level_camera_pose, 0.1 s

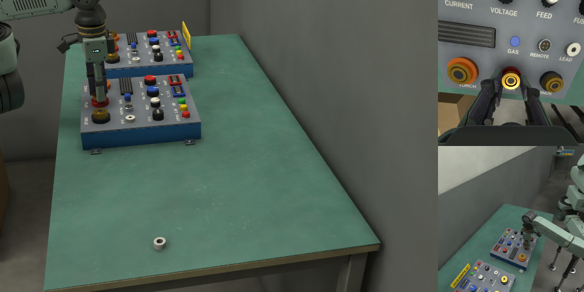R -291 578 1200, 0 100 0, 32 0 -95, 32. Base. Camera 664, 0 52 85, 100 -1 0
R427645550500600500532500405032 B500500500

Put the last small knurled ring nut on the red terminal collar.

R427645550500600500532500405000
